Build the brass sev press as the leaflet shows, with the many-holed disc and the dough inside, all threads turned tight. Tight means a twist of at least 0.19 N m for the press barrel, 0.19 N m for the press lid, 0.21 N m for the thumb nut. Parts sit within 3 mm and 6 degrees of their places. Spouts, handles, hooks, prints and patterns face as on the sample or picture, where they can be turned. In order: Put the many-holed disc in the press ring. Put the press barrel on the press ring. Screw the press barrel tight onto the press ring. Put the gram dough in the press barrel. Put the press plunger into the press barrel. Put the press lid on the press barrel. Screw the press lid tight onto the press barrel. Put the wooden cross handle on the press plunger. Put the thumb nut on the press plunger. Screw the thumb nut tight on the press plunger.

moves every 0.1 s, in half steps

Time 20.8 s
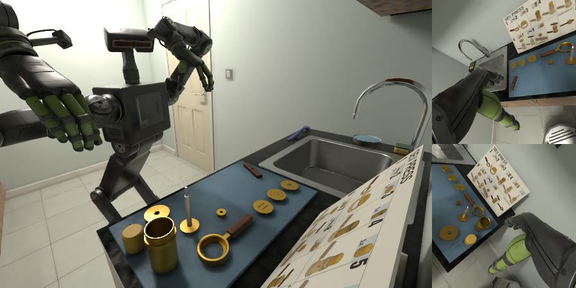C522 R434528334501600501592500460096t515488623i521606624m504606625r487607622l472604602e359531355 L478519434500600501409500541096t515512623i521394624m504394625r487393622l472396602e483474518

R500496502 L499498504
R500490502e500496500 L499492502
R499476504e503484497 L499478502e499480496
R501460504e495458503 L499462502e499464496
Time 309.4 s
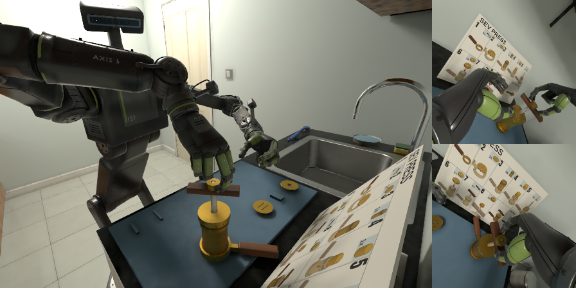C522 R496554337500600500568500427041t514518625i523574625m507574625r490540566l478539559e407491329 L521556366440513421420500560044t515482625i524424625m506424625r490460566l479461559e518548495

hold
R499498502
hold
R499490502t501491500i501510501m500510501
R499474502
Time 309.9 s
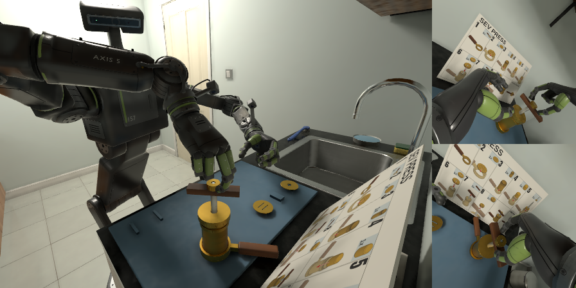C522 R496553337500600500568500427044t515517625i523576625m506576625r490540566l478539559e407491329 L521556366440513421420500560044t515482625i524424625m506424625r490460566l479461559e518548495

R491458506m500508500
R478450513
R467446518e475476506
R464444521
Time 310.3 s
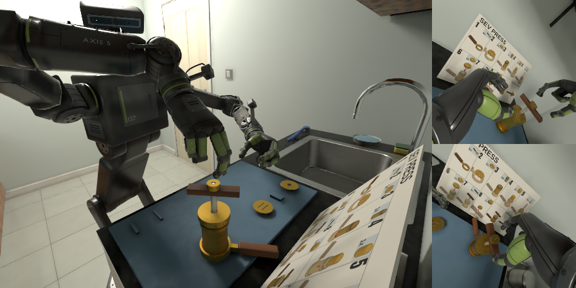C522 R493543339500600500568500427060t515509625i524584626m506584625r490540566l478539559e402487330 L521556366440513421420500560044t515482625i524424625m506424625r490460566l479461559e518548495

R466444520
R468444520
R471452517
R477464516
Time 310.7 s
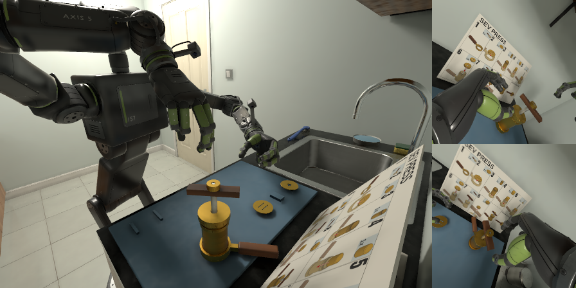C522 R486532343500600500568500427060t515509625i524584626m506584625r490540566l478539559e397483331 L521556366440513421420500560044t515482625i524424625m506424625r490460566l479461559e518548495

R486478509
hold
hold
hold
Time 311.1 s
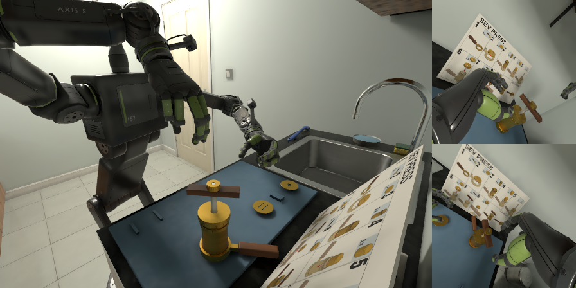C522 R484530344500600500568500427060t515509625i524584626m506584625r490540566l478539559e395482331 L521556366440513421420500560044t515482625i524424625m506424625r490460566l479461559e518548494

hold
hold
hold
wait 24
R506510499500486500500t500505499i500491499m500495500
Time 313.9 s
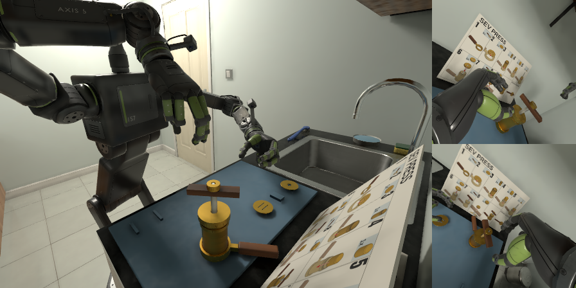C522 R485530344500600500569500428060t515509625i524584626m506584625r490540566l478539559e395482331 L521556366440513421420500560044t515482625i524424625m506424625r490460566l479461559e518548495

R511522493500472500500e493520487
R514528489500466500500t500505500i500496500m500495500e492524485
R514526491500464498500t499505500i500498500m500495500
R514528491500464498500m500496500
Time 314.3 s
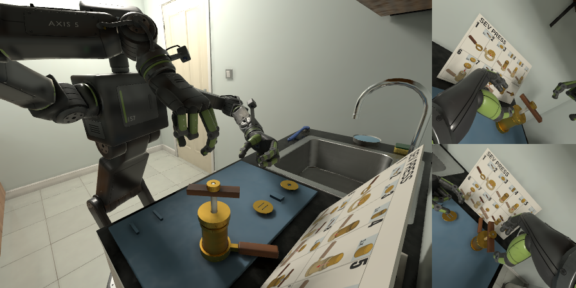C522 R488536342500600500585500448047t515516624i524577625m506577625r490540566l478539559e394487328 L521556366440514421420500560044t515482625i524424625m506424625r490460566l479461559e518548495

R515528492500466498500t500502500i499497500m500499500
R515526492500466500500t501511499i499493499m500495499r500501498l501500499
R515526492500466500500t500504500i500498500m500498500r500501500l501500500
R514526491500466498500t501512498i500495499m500493499r500500498l500500498
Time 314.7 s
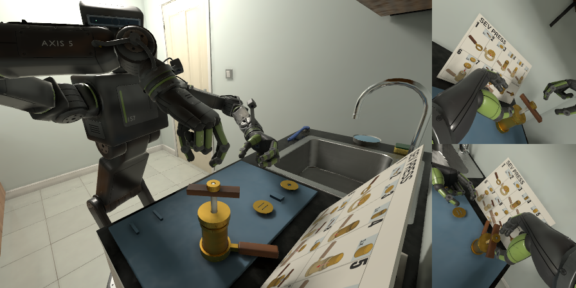C522 R491542340500600500595501468035t516523624i523572625m506574625r490541565l479539559e393494325 L521556366440514421420500560044t515482625i524424625m506424625r490460566l479461559e518548495

R514526491500466498500t499496501i500503501m500502501r500500501l500500501
R515526492500464500500
R515526492500466500500e513520495
R511520495500480498500i500502500r500500501
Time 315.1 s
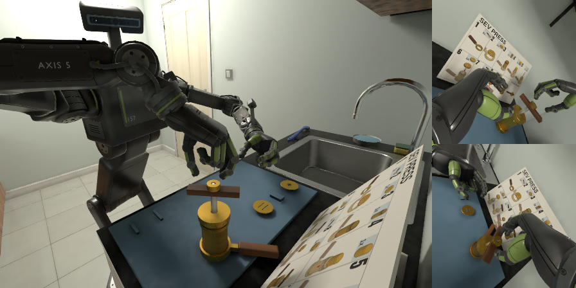C522 R495549337500600500600500495040t515519625i523575626m506575626r490541566l479539560e395499323 L521556366440514421420500560044t515482625i524424625m506424625r490460566l479461559e518548495

R506514499
R502516500
R499520502500500500500
R499512502
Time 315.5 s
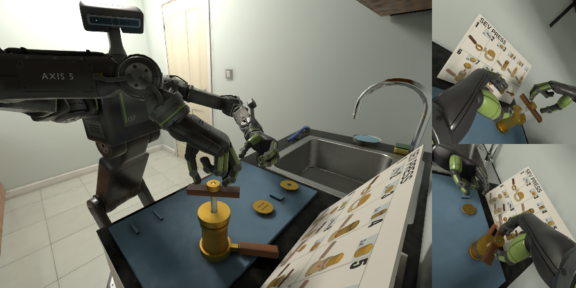C522 R496553337500600500600500496041t515519625i523575626m506575626r490540566l479539560e396501323 L521556366440514421420500560044t515482625i524424625m506424625r490460566l479461559e518548495

hold
R499498502
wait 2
R495504503
R491510506
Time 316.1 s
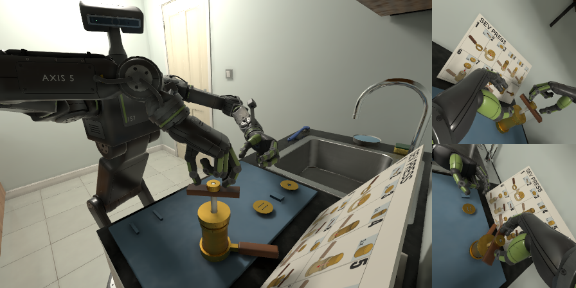C522 R496553337500600500600500496041t515519625i523575626m506575626r490540566l479539560e395502322 L521556366440514421420500560044t515482625i524424625m506424625r490460566l479461559e518548495

R487508505
R486502503
R490498502
R491498504
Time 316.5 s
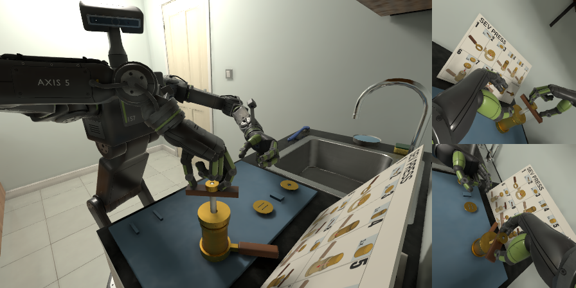C522 R494555337500600500600500496042t515519625i523576626m506576626r490540566l479539560e393502322 L521556366440514421420500560044t515482625i524424625m506424625r490460566l479461559e518548495

R493498504
R493496504
Ri500498499m500498499
Rm500497499
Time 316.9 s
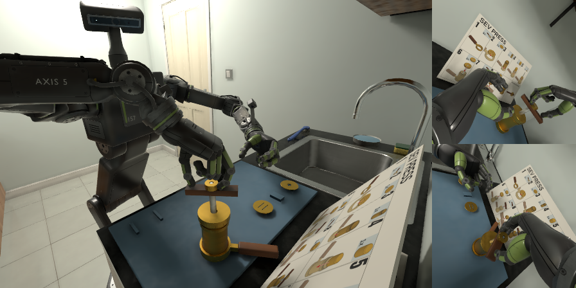C522 R493554337500600500600500496043t515519625i524577626m506577626r490540566l479539560e392502322 L521556366440513421420500560044t515482625i524424625m506424625r490460566l479461559e518548495

R496498501
Ri500498500
Rm500497499
Ri500497500m500496499
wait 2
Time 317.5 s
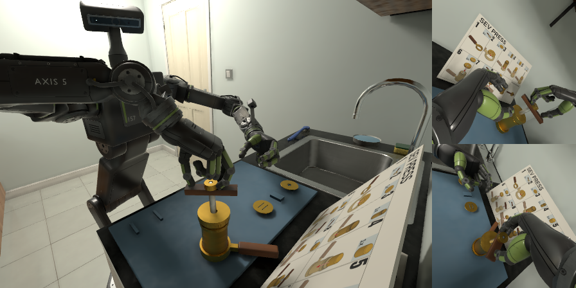C522 R493554337500600500600500496042t515519625i524576625m506576625r490540566l479539560e392502322 L521556366440513421420500560044t515482625i524424625m506424625r490460566l479461559e518548495

Rm501496500
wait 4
Ri499498500
hold
R499498502m499497499
hold
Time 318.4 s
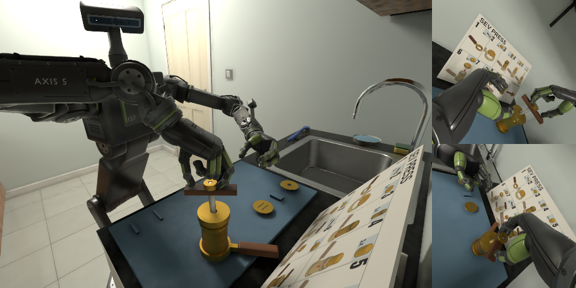C522 R493554337500600500600500496041t515519625i524575625m507575625r490540566l479539560e392502322 L521556366440513421420500560044t515482625i524424625m506424625r490460566l479461559e518548495

R500496502
hold
R499496502
R499496502i500499500m500498500
R500496502
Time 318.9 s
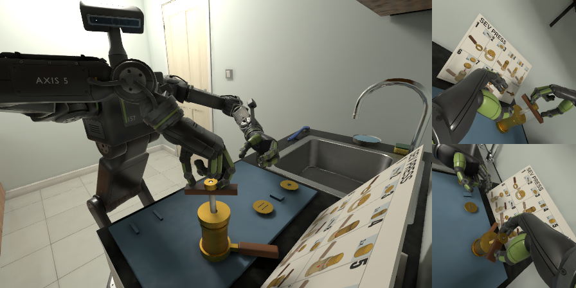C522 R493554337500600500600500496041t515519625i523574625m506575625r490540566l479539560e393502322 L521556366440513421420500560044t515482625i524424625m506424625r490460566l479461559e518548495

Ri500500501
R500496502
R500498502i500501500
R502498501m501499500
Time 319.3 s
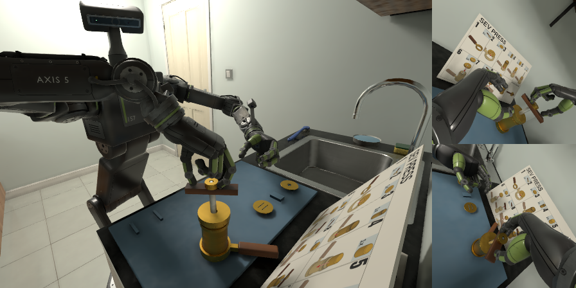C522 R494553337500600500600500496041t515519625i523575626m506574625r490540566l479539560e393502322 L521556366440513421420500560044t515482625i524424625m506424625r490460566l479461559e518548495

R505498503
R511494502
R515494501500496500500
R509496502500486500500m500501500
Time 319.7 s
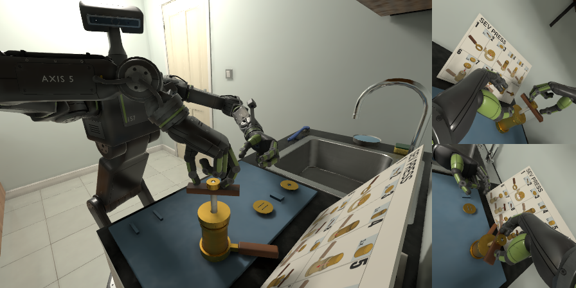C522 R495553337500600500600500497040t515519625i523575626m507574625r490540566l479539560e396502322 L521556366440514421420500560044t515482625i524424625m506424625r490460566l479461559e518548495

R500498502498478500500
R498496500500474500500
R498496500500472500500
R498496500500472498500e510508500
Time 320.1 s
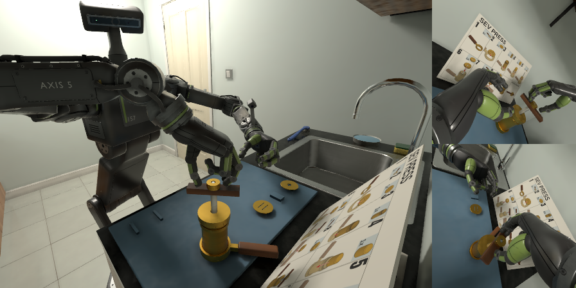C522 R496553337500600500599500516041t515519625i523575626m507575625r490540566l479539560e397505322 L521556366440514421420500560044t515482625i524424625m506424625r490460566l479461559e518548495

R499498502500474498500
R499496502500474500500
R499496502500474500500
R499496502500474500500
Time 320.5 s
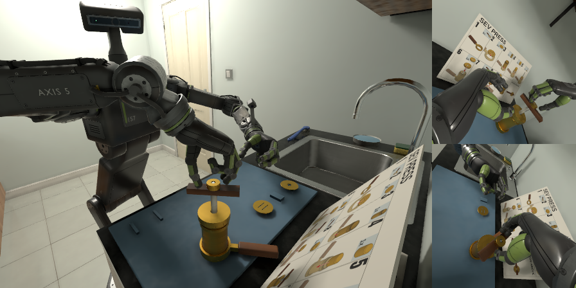C522 R496553337500600500594500535041t515519625i523575626m507575625r490540566l479539560e398507322 L521556366440514421420500560044t515482625i524424625m506424625r490460566l479461559e518548495

R499498502500474500500
R499498502500472500500
R498496500500474500500
R498496500500474500500
